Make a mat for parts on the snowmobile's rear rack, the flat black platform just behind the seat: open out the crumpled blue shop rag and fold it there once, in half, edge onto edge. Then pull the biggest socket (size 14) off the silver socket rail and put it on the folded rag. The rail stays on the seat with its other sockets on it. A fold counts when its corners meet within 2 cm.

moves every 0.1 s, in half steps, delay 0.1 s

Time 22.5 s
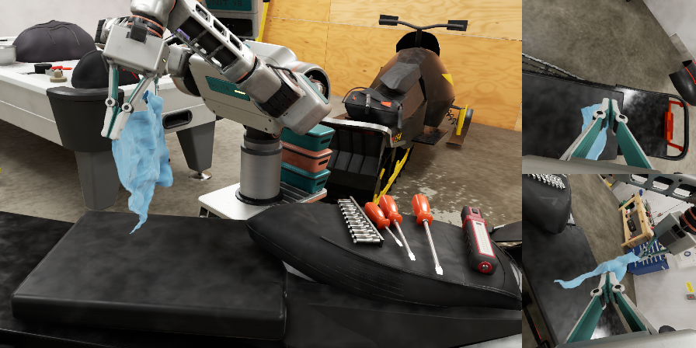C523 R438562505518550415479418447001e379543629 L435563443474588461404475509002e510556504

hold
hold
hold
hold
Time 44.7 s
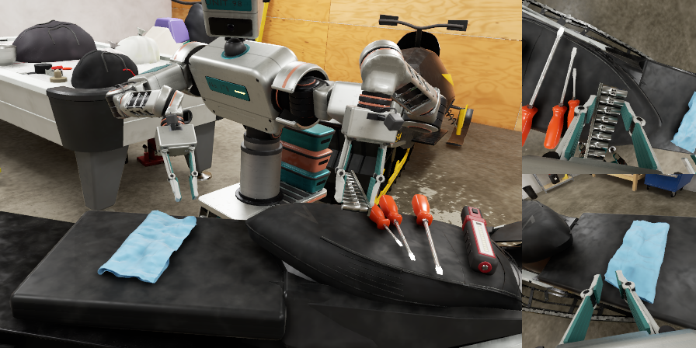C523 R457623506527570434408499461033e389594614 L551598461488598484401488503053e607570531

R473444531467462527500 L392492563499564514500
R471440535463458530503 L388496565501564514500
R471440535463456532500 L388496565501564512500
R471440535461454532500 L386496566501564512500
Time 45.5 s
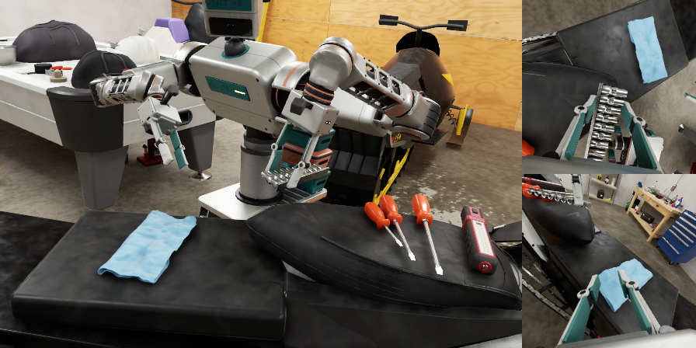C523 R448604516541551424443449435040e370590628 L513596482466594500432475569053e601573523

R484460524461456530500 L390496565499564512500
R488464521461456530500 L390496565499564512500
R492468519461456532500 L390496565499564512500e420514444
R495472515461456532500 L392496565499564512500
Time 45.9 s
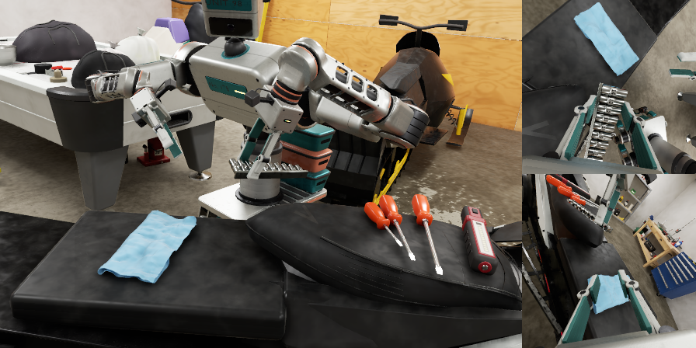C523 R446597520552543426471427438040e364588635 L495596493461591513465472589053e590576514

R495476513461456532500 L392496565499562512500
R497478512461454530500 L390496565499562512500
R497478514463454530500 L390496565499562512500
R497478514463458530500 L398496560499560512500
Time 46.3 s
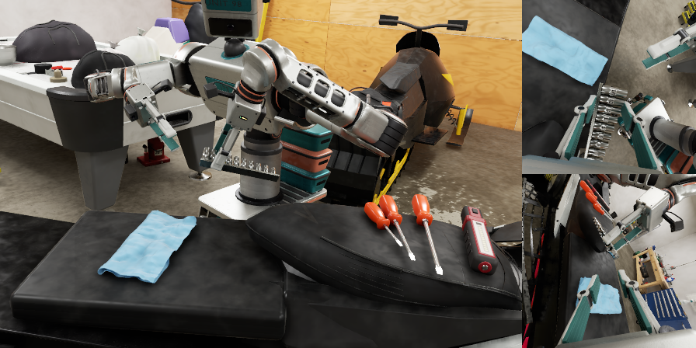C523 R445593523563537432501412453040e362588638 L476596504462588527502472596053e575578505

R499484510474470521500 L428496545499542508500
R501492506485484512500 L464496524
L491496507500506502500
hold
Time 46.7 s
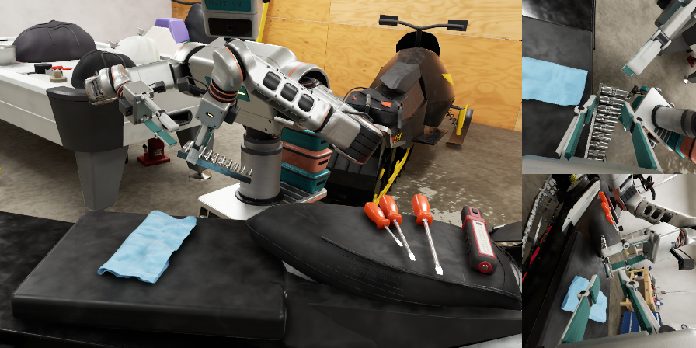C523 R445590524569535437518407467040e363590638 L464595511465587535526473593053e559581500

hold
hold
hold
hold
hold
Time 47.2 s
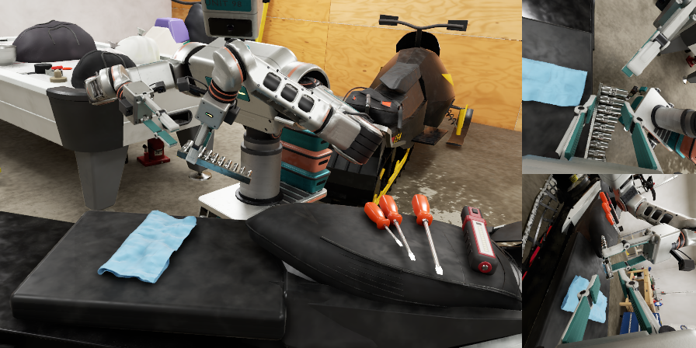C523 R445590524569535437518407468040e363590638 L464595511465587535526473593053e559581500

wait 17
R528516477500500502500
R552530455
R563536446
R552530453
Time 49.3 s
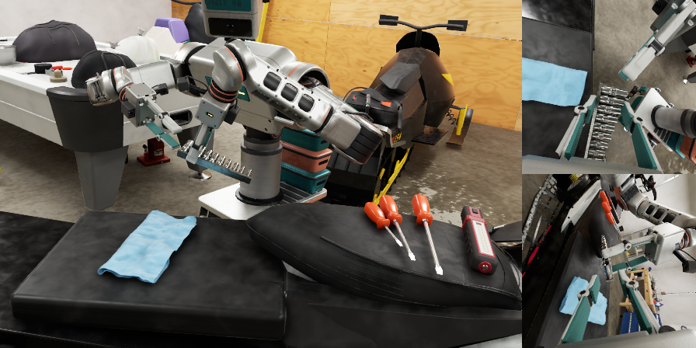C523 R448592521569536438519407468040e365590634 L464595511465587535526473593053e559581500

R529516473
hold
hold
L500498500
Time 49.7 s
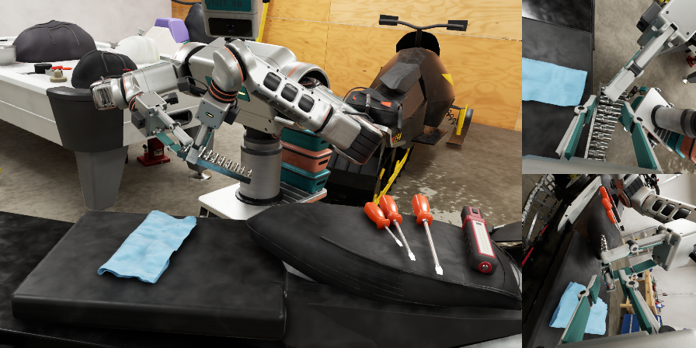C523 R455596515569536438519407468040e371592628 L464595511465587535526473593053e559581500

R500500500
R500500500500500500460
hold
hold
hold
